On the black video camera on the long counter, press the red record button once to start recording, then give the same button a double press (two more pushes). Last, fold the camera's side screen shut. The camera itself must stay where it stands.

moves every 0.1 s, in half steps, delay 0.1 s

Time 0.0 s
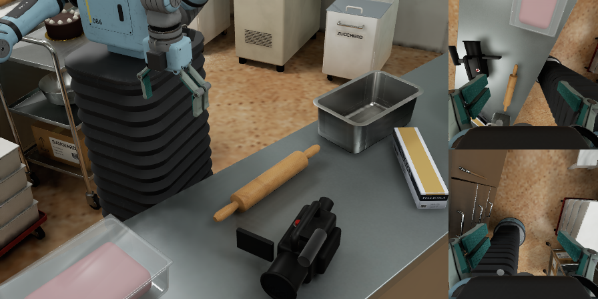C536 R317676518500600500413500550120e345638567 L472637482500600500413500550120e499565533

hold
L504498498500498500500
L517496491497494500500
L544494476492484501500
L575496462489474501500
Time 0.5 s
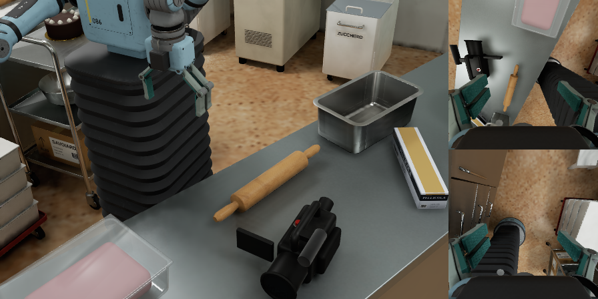C536 R317677518500600500413500550120e345638567 L475636480500600499412500547120e501566533

L606500450486460502500
L634512447484448501500
L656532451486438499500
L669560463491426498500
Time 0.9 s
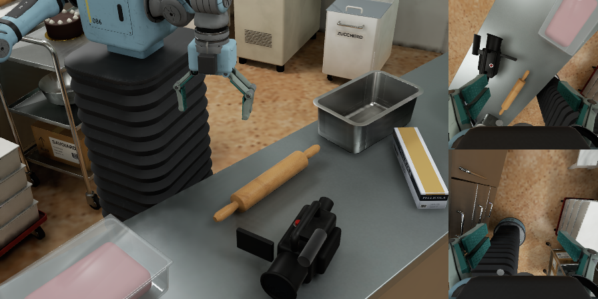C536 R317677518500600500413500550120e345638567 L498637471498599489402500518120e516576534

L666588481497420498500
L656618501504416495500
L627638519513418493500
L593648536519424492500e512626491
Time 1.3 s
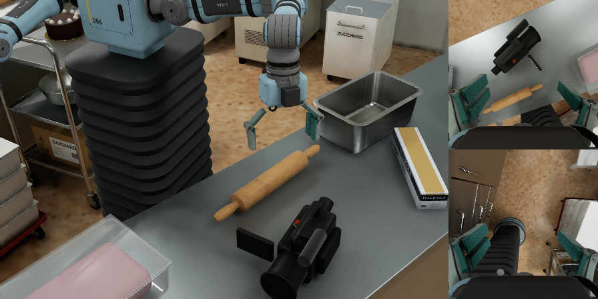C536 R317676518500600500413500550120e345638567 L530657468501599489407497464120e531603534

Re500500500 L563646546524432491500e499624492
L532630547524444491500
L513600543523456490500
L500578536517470491500
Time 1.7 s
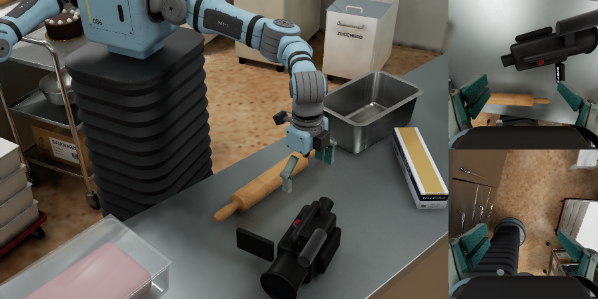C536 R317676517500600500413500550120e345638567 L542685477504600507432508427120e531627532

L497544523510484493500
hold
hold
L502502501
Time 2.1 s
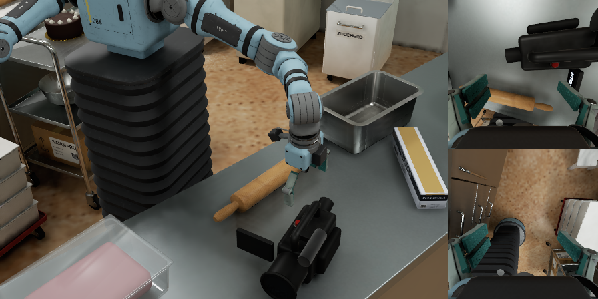C536 R317677518500600500413500550120e345638567 L542694480506599514440515421120e529635532

L508514496
L514528491
L518538486
L519540485
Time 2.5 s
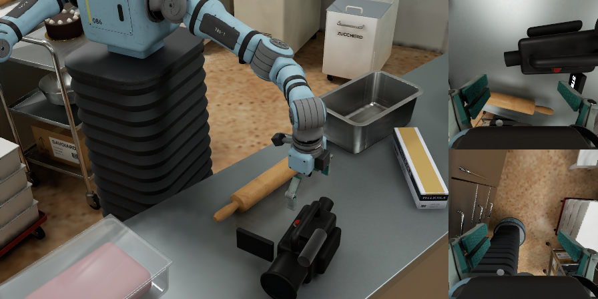C536 R317676518500600500413500550120e345638567 L544697480506599514440515421120e527638530

L514536488
L505528494
L502522497
L501518498
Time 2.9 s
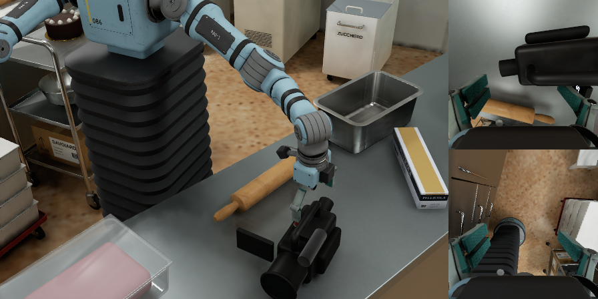C536 R317677517500600500413500550120e345638567 L546704478506599515440515421120e521642525

L500510500
L500504500
L502494501
L502486501
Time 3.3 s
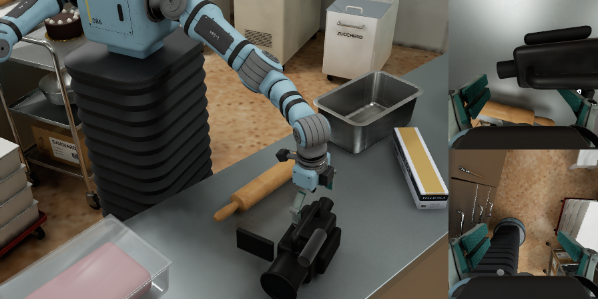C536 R317677518500600500413500550120e345638567 L546706478506599514440515421120e520643525

L499480502
L498480503
L496484505
L495488504
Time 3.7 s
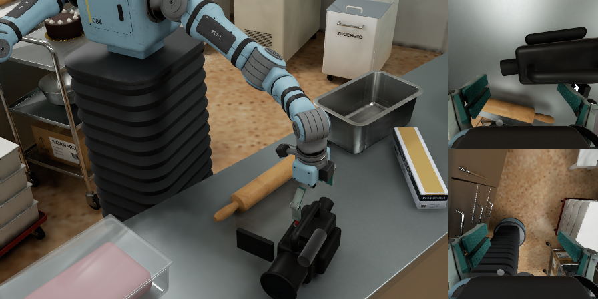C536 R317676517500600500413500550120e345638567 L546702478507599514440515421120e522642526

hold
hold
L499500502
hold
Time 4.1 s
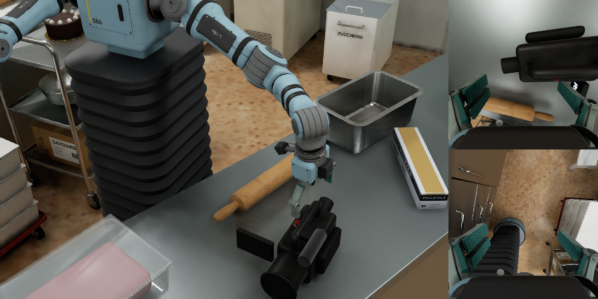C536 R317676518500600500413500550120e345638567 L545701478507599514440515421120e523641527

hold
L504510498
L507520498
L504526498
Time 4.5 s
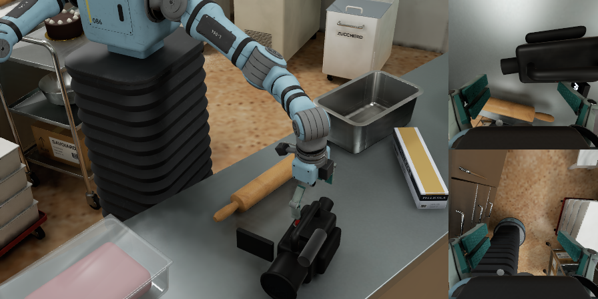C536 R317676518500600500413500550120e345638567 L546702478506599514440515421120e522642526

L501524498
L500516500
L500504500
L500488500
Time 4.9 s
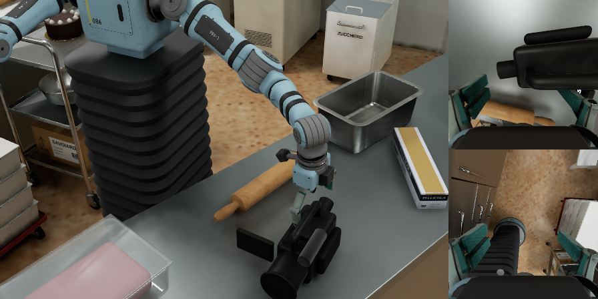C536 R317677518500600500413500550120e345638567 L546706478506599514440515421120e520643525

L500478500
L502494501
L500518503
L499520502
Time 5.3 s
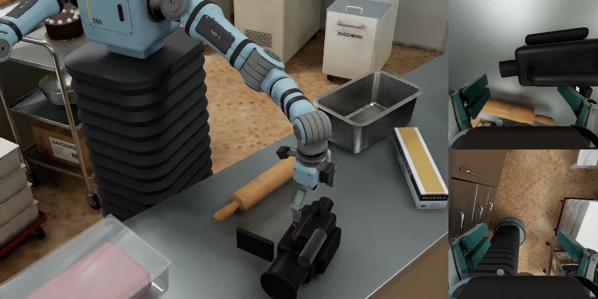C536 R317676518500600500413500550120e345638567 L546704478506599514440515421120e521642525

hold
L500492500
L499478502
L498474503
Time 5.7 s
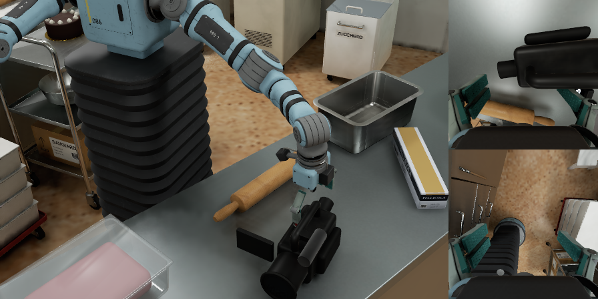C536 R317677518500600500413500550120e345638567 L546704477506599514440515421120e520643525

L492476507
L492484507
hold
L498498503
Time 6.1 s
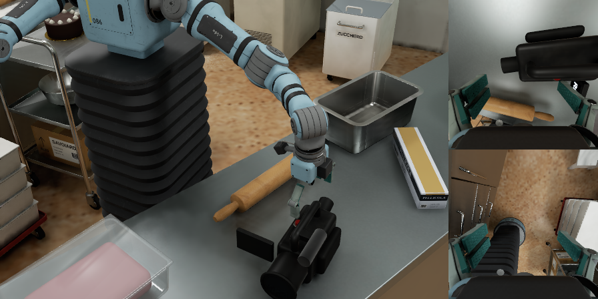C536 R317676518500600500413500550120e345638567 L545700478507599514440515421120e523641528

hold
hold
L478494496499498502500
L452490491
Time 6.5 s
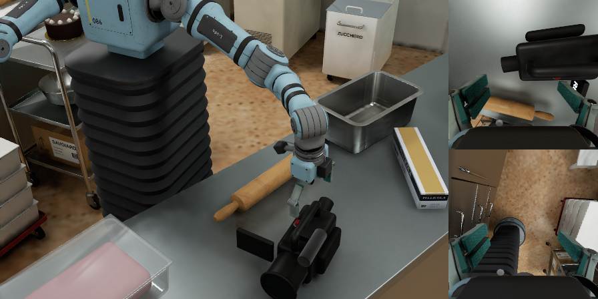C536 R317676518500600500413500550120e345638567 L545700478506599514441515421120e523641528

L427494480497496500500
L415506470496494499500
L416522461494494501500
L429538458496496502500
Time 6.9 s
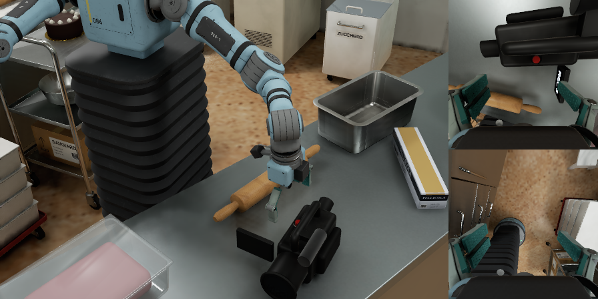C536 R317676518500600500413500550120e345638567 L530700473507599512443514419120e521645527

R500500500 L452548464
L472550471
L491548486
L503540502497500498500
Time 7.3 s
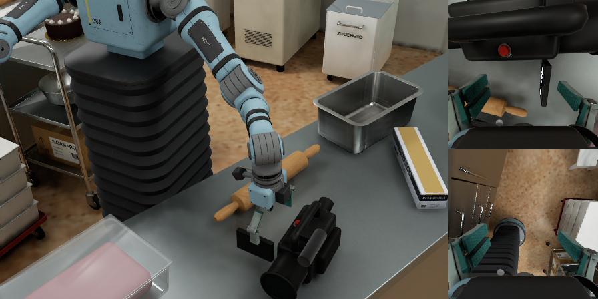C536 R317677517500600500413500550120e345638567 L521710467505599512444513418120e508650520

L512526524
L517510541
L520500553
L525498557
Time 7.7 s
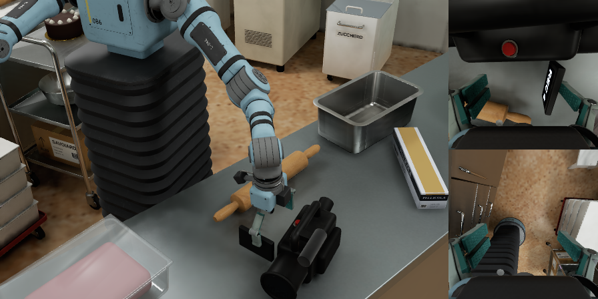C536 R317677518500600500413500550120e345638567 L523714472507599510445512418120e512653524

L533498553
L542498547
L544498534
L544496521
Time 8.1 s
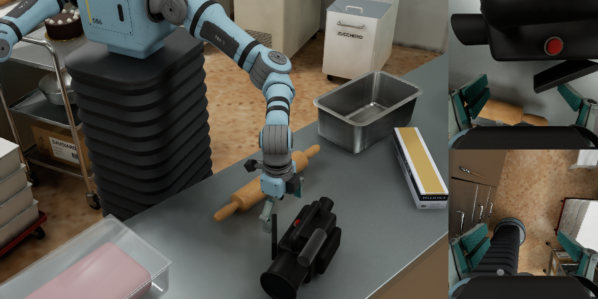C536 R317676518500600500413500550120e345638567 L530715482507599510444512418120e526648535

L539496512
L526498505
L517500501
L512500497
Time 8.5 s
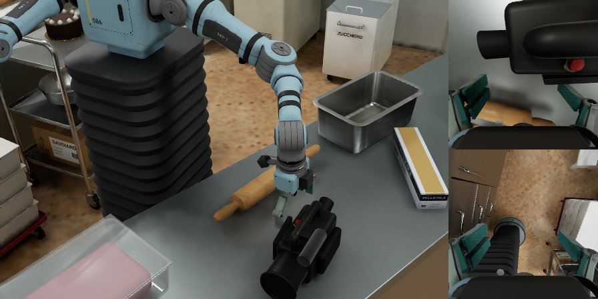C536 R317676518500600500413500550120e345638567 L537714484506599510444512418120e530643537

hold
hold
hold
hold
hold
